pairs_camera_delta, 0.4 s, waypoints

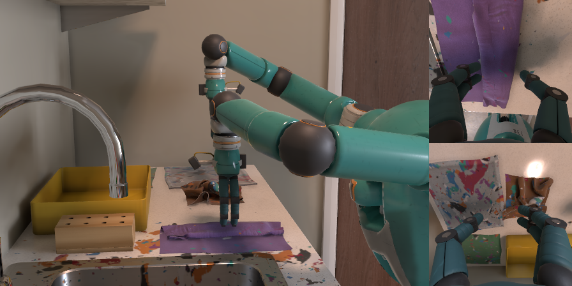R 4 -37 1516, 2 98 18, 11 18 -98, 59, tips 0 -39 146, 12 37 147, -12 38 147. L 27 155 1172, 0 99 16, -9 -16 98, 68, tips 0 43 145, 12 -42 147, -12 -42 147. Base. Camera 412, -1 -98 -18

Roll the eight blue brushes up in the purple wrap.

R: position x=+0 y=+0 z=+0 grip=+1 thumb thumb_x=+0 thumb_y=+0 thumb_z=+0 index index_x=+0 index_y=+0 index_z=+0 middle middle_x=+0 middle_y=+0 middle_z=+0 | L: position x=+0 y=+23 z=+3 rotation rx=-0.7 ry=+0.0 rz=+0.0 grip=+1 thumb thumb_x=+0 thumb_y=+0 thumb_z=+0 index index_x=+0 index_y=+0 index_z=+0 middle middle_x=+0 middle_y=+0 middle_z=+0 | base forward=+0 left=+0 turn_left=+0.0
